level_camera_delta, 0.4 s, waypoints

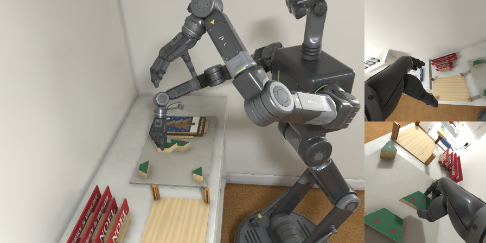R -176 951 1205, 2 100 0, -21 0 -98, 25, tips 15 19 124, 15 73 125, 6 44 63, -10 41 57, -21 41 52. L -60 420 854, 0 100 0, 98 0 20, 96, tips 15 12 123, 21 -106 124, 4 -106 125, -13 -107 122, -28 -104 102. Base. Camera 1040, -5 56 83, 100 9 0

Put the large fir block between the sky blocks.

R540492595497568495485t501509498i501491499m500502499r499502499l500501499 L500500501500500500500 B500500500
